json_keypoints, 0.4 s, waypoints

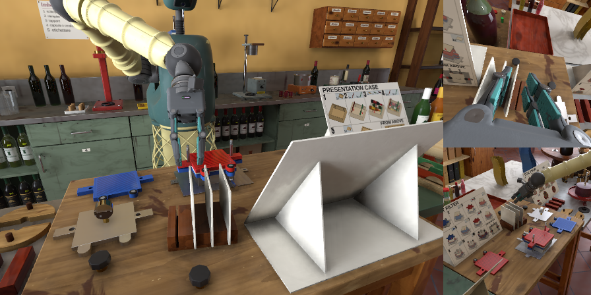R 998 -73 192, 66 -6 -75, -8 -100 1, 32. Base. Camera 1468 -117 388, -91 22 -36, 23 97 0
{"arm": {"points": [919.4, -66.5, 282.2, 1000.3, -47.5, 191.8, 996.1, -99.2, 192.1]}, "base": [0.0, 0.0, 0.000]}

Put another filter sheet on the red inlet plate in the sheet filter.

{"arm": {"points": [935.0, -66.0, 242.9, 1015.5, -51.8, 152.6, 1012.2, -93.5, 152.9]}, "base": [-0.1, 0.0, 0.000]}
